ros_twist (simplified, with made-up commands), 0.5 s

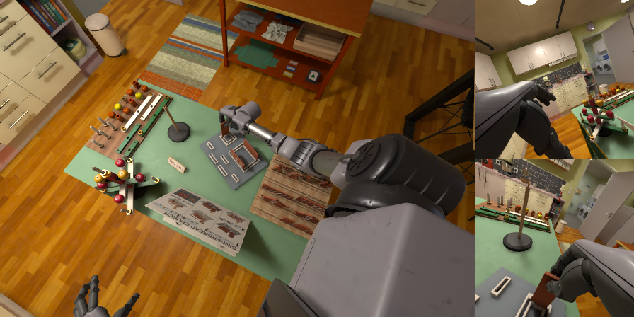R 522 -459 135, 15 20 -97, 94 -34 8, 1, tips 15 38 124, 21 54 126, 5 54 125, -12 43 56, -28 40 50. L 394 238 394, 50 -28 -82, -87 -9 -49, 96, tips 15 12 123, 26 -105 124, 5 -106 125, -16 -106 122, -40 -102 103. Base. Head -59 69. Camera 189 -48 1001, 19 -31 -93, -85 -52 0

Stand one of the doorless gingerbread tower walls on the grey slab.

right_twist: {linear: {x: 0.000, y: 0.000, z: -0.004}, angular: {x: 0.00, y: 0.00, z: 0.00}}
right_gripper: {position: 0.004}
right_thumb: {thumb_x: -0.004, thumb_y: -0.037, thumb_z: 0.013}
right_index: {index_x: 0.002, index_y: 0.028, index_z: 0.010}
right_middle: {middle_x: 0.000, middle_y: 0.018, middle_z: 0.008}
right_ring: {ring_x: 0.000, ring_y: 0.000, ring_z: 0.000}
right_little: {little_x: 0.000, little_y: 0.000, little_z: 0.000}
left_twist: {linear: {x: 0.000, y: 0.000, z: 0.000}, angular: {x: 0.00, y: 0.00, z: 0.00}}
left_gripper: {position: 0.096}
left_thumb: {thumb_x: 0.000, thumb_y: 0.000, thumb_z: 0.000}
left_index: {index_x: 0.000, index_y: 0.000, index_z: 0.000}
left_middle: {middle_x: 0.000, middle_y: 0.000, middle_z: 0.000}
left_ring: {ring_x: 0.000, ring_y: 0.000, ring_z: 0.000}
left_little: {little_x: 0.000, little_y: 0.000, little_z: 0.000}
cmd_vel: {linear: {x: 0.000, y: 0.000}, angular: {z: 0.000}}
head: {pan: 0.00, tilt: 0.00}
